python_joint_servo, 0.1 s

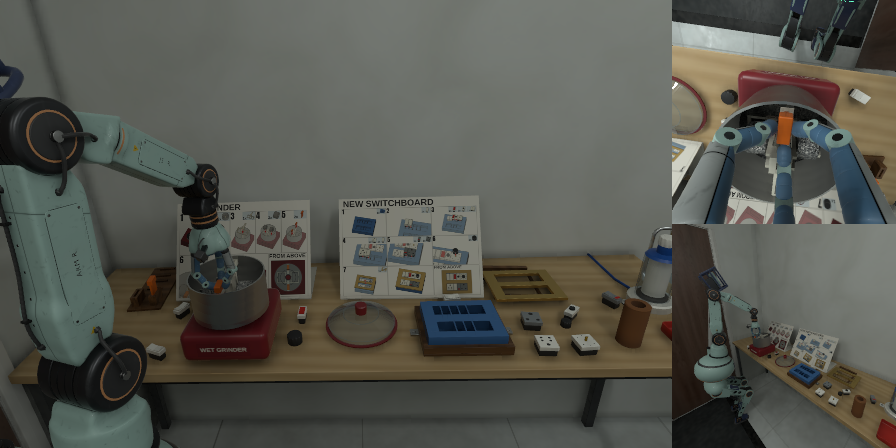R joints 8 -12 125 -1 56 -85, 297 -53 208, 0 -4 -100, 23 97 -4, 23, tips 0 -16 147, 13 11 147, -22 13 147. Torso joints 161. Base. Camera -480 -523 724, 89 21 -41, 20 -98 -5
arm.servo_j([0.148, -0.215, 2.188, -0.013, 0.969, -1.477])
arm.gripper.move(0.023)
arm.move_thumb(0.000, -0.016, 0.147)
arm.move_index(0.013, 0.011, 0.147)
arm.move_middle(-0.022, 0.013, 0.147)
torso.move(0.161)
base.move(0.000, 0.000, 0.000)

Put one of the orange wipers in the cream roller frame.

arm.servo_j([0.148, -0.218, 2.185, -0.013, 0.976, -1.477])
arm.gripper.move(0.032)
arm.move_thumb(0.000, -0.024, 0.147)
arm.move_index(0.019, 0.013, 0.147)
arm.move_middle(-0.027, 0.016, 0.147)
